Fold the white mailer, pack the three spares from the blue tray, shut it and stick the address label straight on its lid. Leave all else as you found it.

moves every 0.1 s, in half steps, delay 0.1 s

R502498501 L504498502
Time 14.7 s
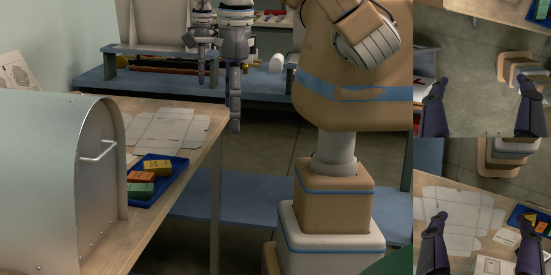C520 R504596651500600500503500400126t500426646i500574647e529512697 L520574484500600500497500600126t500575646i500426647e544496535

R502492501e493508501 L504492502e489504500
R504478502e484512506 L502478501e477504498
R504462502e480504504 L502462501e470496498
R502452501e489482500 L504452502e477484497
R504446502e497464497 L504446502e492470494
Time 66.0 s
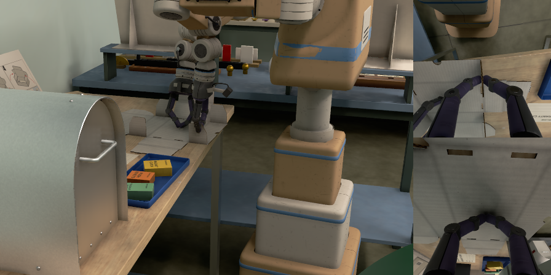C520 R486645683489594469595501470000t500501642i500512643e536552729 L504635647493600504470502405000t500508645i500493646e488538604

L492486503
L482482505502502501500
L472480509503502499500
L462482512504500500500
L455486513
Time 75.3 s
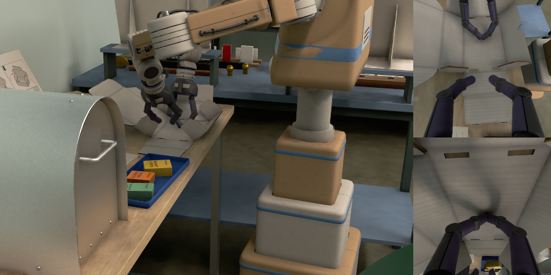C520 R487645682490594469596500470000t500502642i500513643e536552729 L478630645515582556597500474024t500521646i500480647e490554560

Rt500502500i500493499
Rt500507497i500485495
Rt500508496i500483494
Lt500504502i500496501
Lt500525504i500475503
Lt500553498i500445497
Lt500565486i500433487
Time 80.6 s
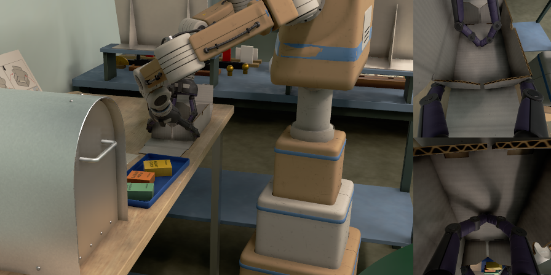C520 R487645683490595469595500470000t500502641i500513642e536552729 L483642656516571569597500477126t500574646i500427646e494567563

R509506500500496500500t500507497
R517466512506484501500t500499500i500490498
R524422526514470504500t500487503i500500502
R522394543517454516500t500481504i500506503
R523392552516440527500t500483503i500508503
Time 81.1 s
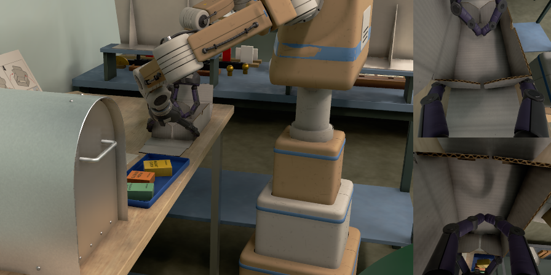C520 R489635687492596474599505486000t500494644i500511644e535545733 L483642657516570569597500477126t500574646i500427646e494567564

R521400560519432530500
R521418566520430529500 Lt500483505i500531507
R523444585527426527500
R528472598532426525500e540450548
R530482605535426524500e547454552
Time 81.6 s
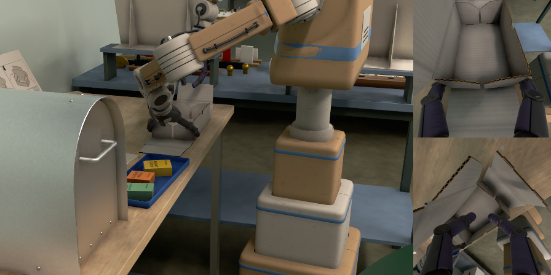C520 R494615706478596485581527552022t500480646i500519647e543524750 L483642657516570569597500477126t500574646i500427646e494567564

R529490603536428523500e549472552
R526508595539428522500e544504553
R522532578538434519500e533526543
R516564549529452513500e515560531
R509578524521472507500e500574515
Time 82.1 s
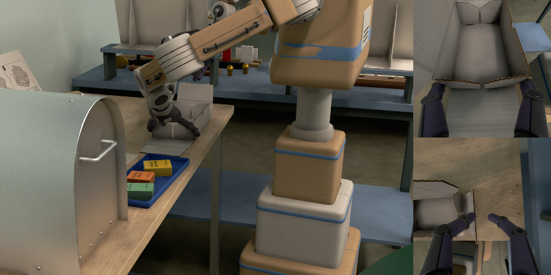C520 R500618731464593499527512595022t500480646i500519647e556520764 L483642657516570569597500478126t500574646i500427646e494567563

R509556509510488502500e491548500 Lt500483504i500532506
R504496502500500500500 L502496501
R503498503
L504498502
hold
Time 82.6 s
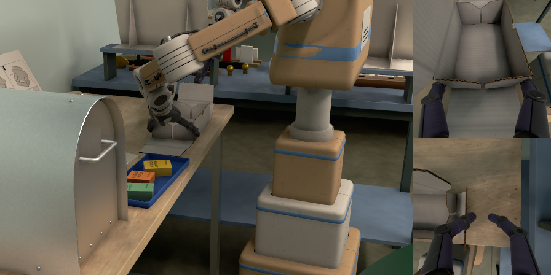C520 R500621732463593500523509597022t500481646i500519647e556525766 L483642657516570569597500477126t500575645i500428647e494567564

hold
R502494501
R501486498
R502484496
R502486496
Lt500483505i500532506
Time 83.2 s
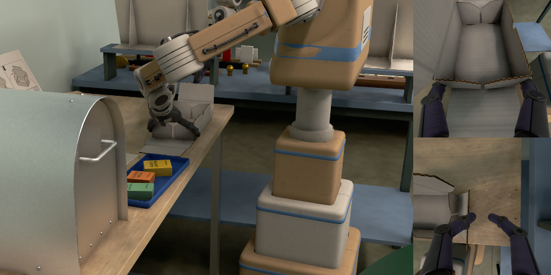C520 R500619731463593500523509597022t500481646i500519647e556523766 L483642657515570569597501478126t500575645i500428647e494567564

hold
hold
hold
hold
R502498501e489480484
Re485460474
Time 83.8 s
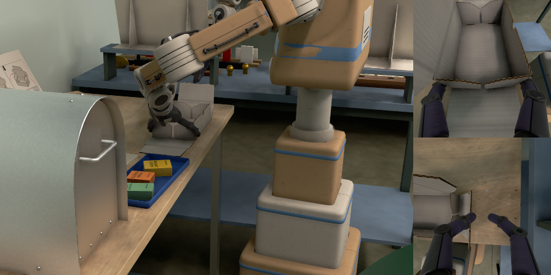C520 R500618731463593500523509597022t500481646i500519647e556523766 L483642657516571569597501477126t500575645i500428647e494567564

Re485454469
Re484460467 Li500533506
hold
R504498500e495492491
hold
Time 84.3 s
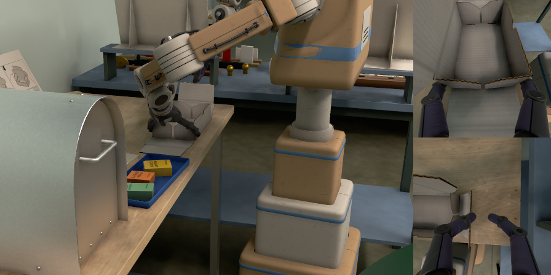C520 R500618731463593500523509597022t500481646i500519647e553513759 L483642657516571569597501477126t500575645i500428647e494567563

hold
hold
R512500516521504496500e481504478
R521506531540506494500e464514462
R515528520530506496500e469544482
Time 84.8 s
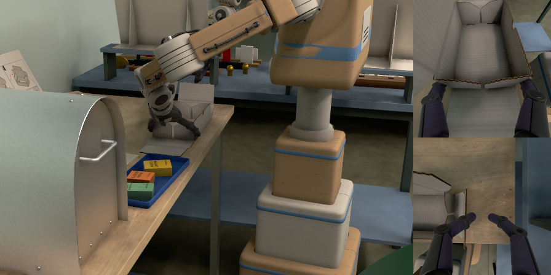C520 R501619734465593510525499597022t500480646i500519647e551513757 L483642657516571569597501477126t500575645i500428647e494567563

R504550500509502500500e478572501
R498546479497498503500e491566511
R493526462489496504500e499552513
R491508452485494504500e506540516
R489496447480490504500e510528517
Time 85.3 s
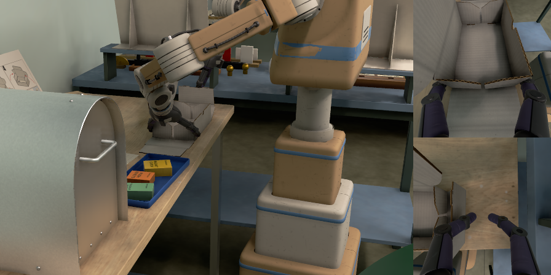C520 R501628730464593512524497597021t500481646i500519647e547526756 L483642657516571569597501477126t500575645i500428647e494567563

R487490446478490505500e509518515
R489492442475490506500e508516512
R488496440475490506500e503522508
R485502436475490506500
R488508444480492506500
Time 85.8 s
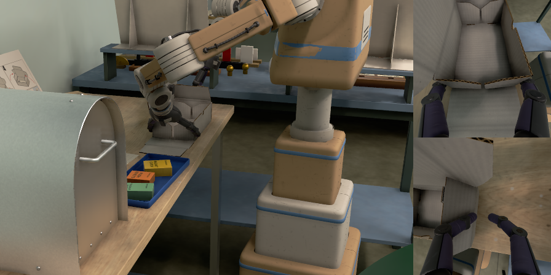C520 R496627714460591489515518597019t500484645i500519647e549532760 L483642657515571569597501477126t500575645i500428647e494567563

R491512452487494505500t500492503
R492518464507500510500t500484506
R493524477523508517500t500476510
R487530485530514520500t500470513
R479536493533516524500t500466514
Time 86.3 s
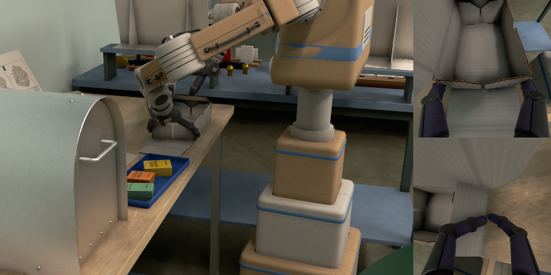C520 R494629707450586495515515598004t500499636i500519647e545536755 L483642656515571569597501478126t500575645i500428647e494567563

R476538496526514525500t500463514
R477542498518510523500t500459515
R477550503513506521500t500456515
R500500504498500499500t500453516 L499500502500500500500
Rt500450518i500499500 L498500504
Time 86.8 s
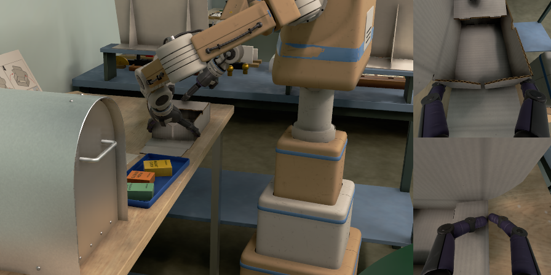C520 R488631706433573515522500598005t500498634i500519647e538545740 L483642656514571569598501479126t500575645i500428647e494567564

Rt500462508
R500500500502500501500t500502500
Rt500513499
Rt500506498i500492498 Lt500483505i500531506
Rt500506496i500476490 Lt500492503i500515504
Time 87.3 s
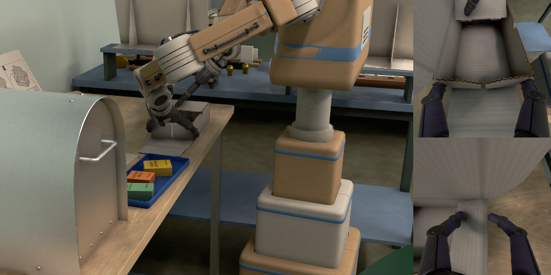C520 R488631707436576512522502598042t500460650i500519647e538543742 L482642657514571569598501479126t500576645i500429647e494567563

R504498502t500515494i500466481 Lt500501500i500500501
Rt500513496i500472485 Lt500502500i500498500
Rt500512497i500475486 Lt500502500i500498500
Rt500509498i500478487
Rt500511498i500477486
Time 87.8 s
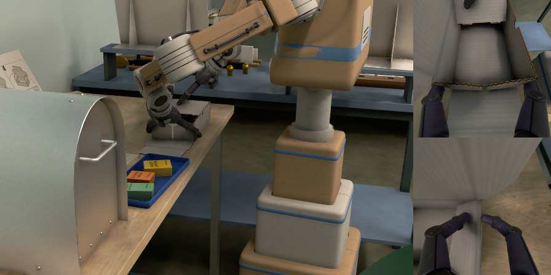C520 R488631708436576513522502598019t500469645i500504641e538543742 L483643656515571569598500478126t500582642i500425646e494567562

Rt500521493i500468482 Lt500496502
Ri500468482 Lt500494503
Rt500519493i500466480 Lt500493503i500503501
Rt500510497i500472483 Lt500493503i500504501
R502500490t500502500i500479488 Lt500493503i500505502
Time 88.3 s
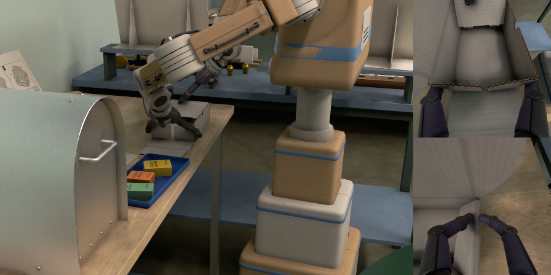C520 R488631708436576513522502598007t500477643i500500644e538543742 L483643656515571569598500478126t500582642i500423645e494567562

R501504487501496498500t500498501i500484492 Lt500491504i500511504
R501506487t500494502i500488494 Lt500484506i500524507
R502498501500500500500t500492502i500490496 L502498501500500500500t500474508i500540508
R502496501t500492502i500492496 L502498501t500470508i500546507
Rt500496501 Lt500469508i500543505
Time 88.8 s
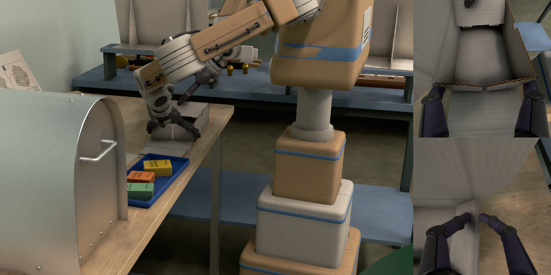C520 R488631708436576513521501598014t500470645i500500645e538543742 L483643655515571569598500479126t500578644i500429647e494567562

Ri500495497
hold
Ri500494497
Ri500499500 Lt500471507i500542505
Ri500521503 Lt500479506i500530506
Ri500524503 Lt500487505i500518505
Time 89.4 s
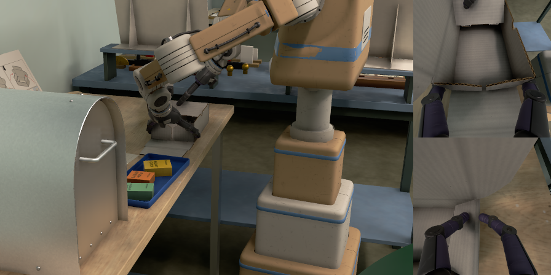C520 R488631708436576513521501598018t500468646i500502646e538543742 L483643655515571569598500478126t500577644i500429647e494567562

Ri500523502 Lt500490504i500512504
Ri500509501 Lt500492503i500508503
Ri500497500 Lt500493503i500506503
Ri500493500 Lt500495502i500505502
Ri500493500 Li500504502
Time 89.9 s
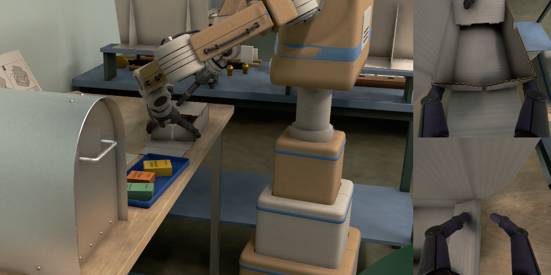C520 R488631707436576513521501598038t500467646i500522648e538543742 L483643655515571569598500478126t500579644i500426646e494567562

Lt500496502
Li500504502
Lt500496502i500504502
Lt500496502i500504502
hold
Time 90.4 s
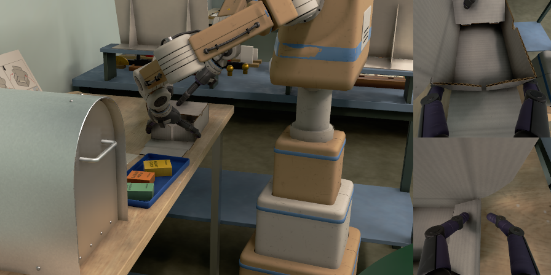C520 R488631707436576513521501598032t500467646i500516648e538543742 L483643655515571569598500478126t500580643i500424646e494567562

Lt500496502
R503500499 Li500505502
R501508494502498501500
R500514491501496503500
R497516492503498503500
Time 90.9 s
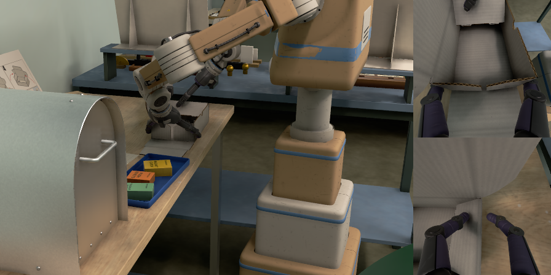C520 R488633706436576513520501598032t500467646i500516648e538543741 L483643655515571569598500478126t500580643i500424645e494567562

R494518495502500505500 Lt500494503i500508503
R489520500502500510500 Li500509503
R486520502503500517500 Lt500493503
R485522504504500520500 Lt500492503i500510504
R488520501503500517500
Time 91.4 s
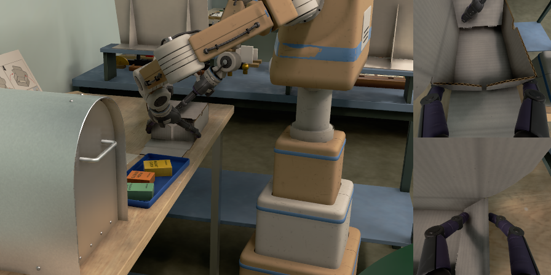C520 R484638706429569514520500598033t500467646i500517648e538548738 L483643655515571569598500479126t500579644i500426646e494567562

R495508502t500501500i500499499 Lt500495502i500507503
Lt500496502i500506503
R502498501i500498498 Lt500497502i500505502
Ri500497499
Lt500497501i500504501
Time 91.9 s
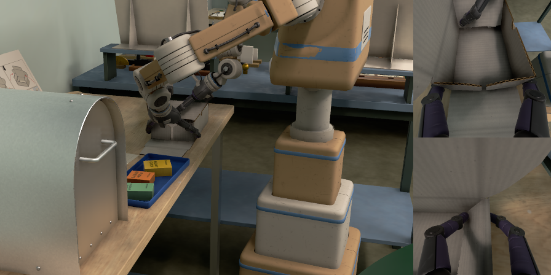C520 R482640706425565515520500598033t500467646i500517648e537551736 L483643655515571569598500479126t500580644i500425646e494567562

Lt500498500i500501500
Lt500500499i500498499
Lt500501499
hold
hold
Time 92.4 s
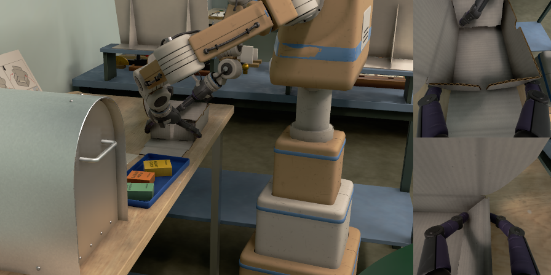C520 R482640706425565515520500598033t500467646i500516648e537551736 L483643655515571569598500479126t500582641i500420643e494567562

Lt500498501
Lt500493504i500505502
L503494499t500488506i500513505
Lt500481508i500525508
Lt500473508i500539508
Lt500473507i500540507
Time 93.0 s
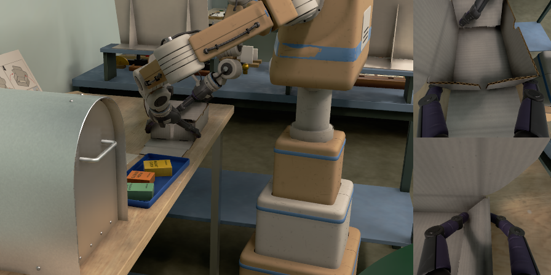C520 R482640706425565515520500598033t500467646i500517648e537551736 L483643655515571569598500479126t500578644i500425645e494567562

Lt500482505i500525506
Ri500499500 Lt500490503i500515504
Rt500514501 Lt500494502i500507503
Ri500498500 Lt500496502i500504502
Rt500512501i500497500 Lt500498501i500502501
Ri500495499 Lt500499501i500501501
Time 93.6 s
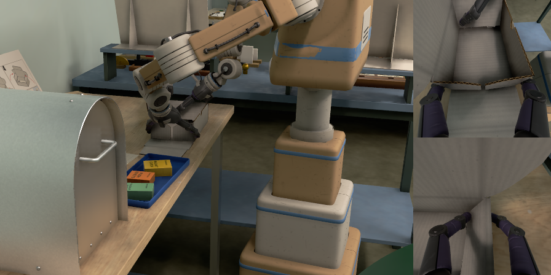C520 R482640706425565515520500598028t500474647i500518649e537551736 L483643655515571569598500478126t500577644i500426646e494567562

Ri500493498 Li500501500
Ri500491497 Lt500499500i500501500
Ri500490496 Li500501501
Lt500498501i500501501
hold
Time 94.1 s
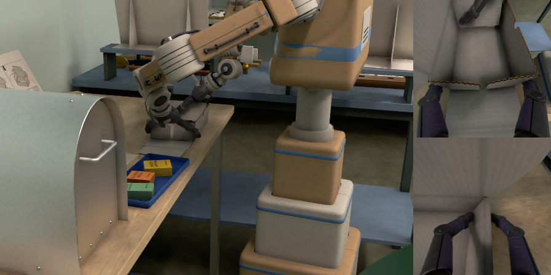C520 R482640706425565515520500598023t500477648i500517648e537551736 L483643655515571569598500478126t500580643i500422644e494567562

Li500505502
Li500504502
hold
Lt500498501
Lt500500501i500505503
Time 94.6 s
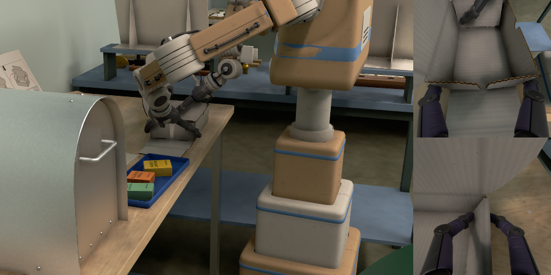C520 R482640706425565515520500598022t500477648i500516648e537551736 L483643655515571569598500479126t500581643i500420643e494567562

Li500508505
Li500511506
Lt500498501i500514507
Ri500501500 Lt500500499i500517506
Ri500501501 Lt500502497i500517505
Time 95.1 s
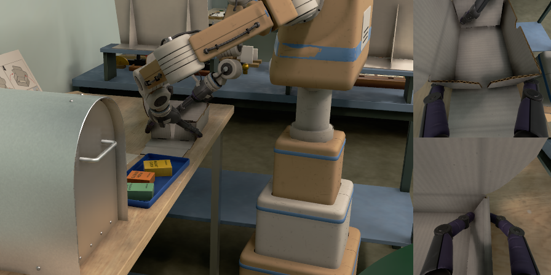C520 R482640706425565515520500598022t500478648i500516648e537551736 L482643655515571569598500479126t500585642i500423646e494567562

hold
Ri500496500 Lt500492504i500490495
Ri500491499 Lt500490506i500478490
Ri500488497 Li500472486
Li500492496
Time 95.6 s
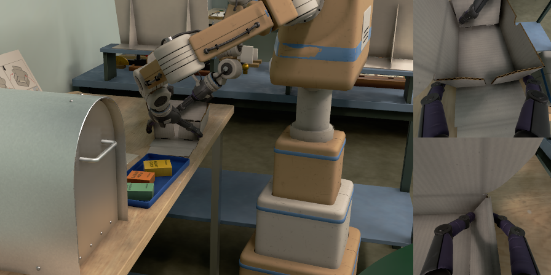C520 R482640706425565515520500598025t500479648i500520650e537551736 L483643655516571569598500478126t500584641i500420644e494567562

Ri500496498 Li500505503
Ri500494497 Li500511506
Ri500495497 L501498503t500501498i500502500
Rt500501500i500497499 L503498497t500515487i500486489
Rt500499500i500500501 L507498494t500522480i500478485
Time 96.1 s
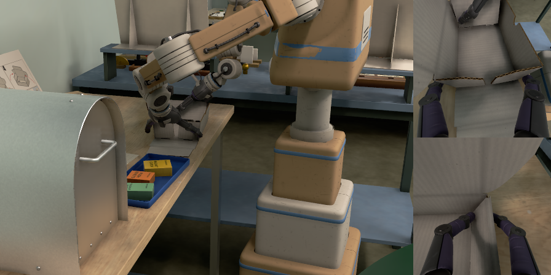C520 R482640706425565515520500598024t500479648i500520649e537551736 L483643655516571569598500478126t500584641i500419643e494567562

Rt500496500i500503501 L511498496499494502500
Rt500496500 L512496499500488500500t500507494
L513496499502488501500t500503498
L513496499500490500500t500502499
L508496506500494500500
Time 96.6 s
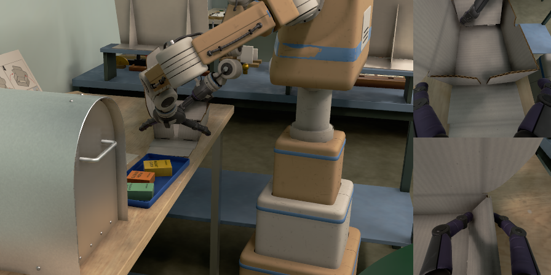C520 R482640706425565515520500598032t500474648i500523650e537551736 L485642654510571570599500485126t500601627i500398629e496568558

L507498514
L505498518
L504498515
L504496511
hold
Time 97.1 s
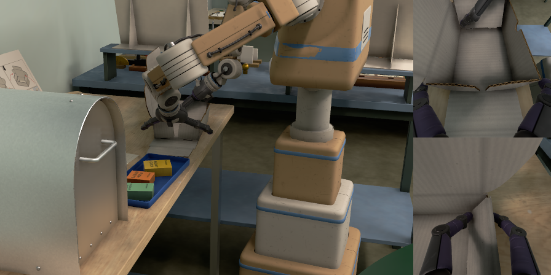C520 R482640706425565515520500598032t500474648i500523650e537551736 L486643657509571570599500487126t500602626i500398629e496569560

hold
Rt500500499
Lt500494505i500506504
Lt500488510i500513508
Rt500501500 Lt500488510i500513508
Lt500487510i500512508
